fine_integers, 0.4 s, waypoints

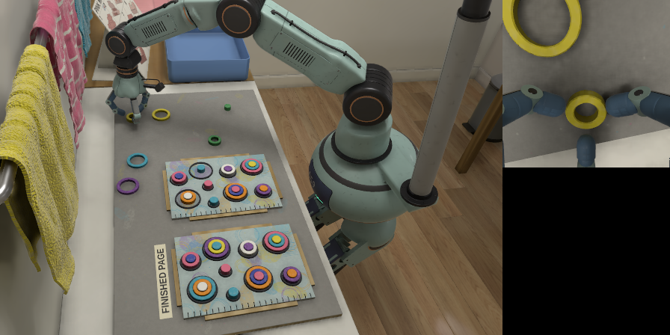R 529 -330 24, 1 0 -100, 78 63 1, 41, tips 0 -29 132, 24 14 132, -25 14 132. Base. Camera 571 775 839, -28 -68 -68, -95 30 9
52895,-33046,2380,13464,28322,79,4077,0,-2879,13220,2436,1368,13227,-2462,1421,13233,0,0,0

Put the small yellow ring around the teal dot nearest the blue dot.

52883,-33042,1809,13463,28322,80,4059,0,-2817,13225,2483,1354,13220,-2470,1435,13229,-13,12,0
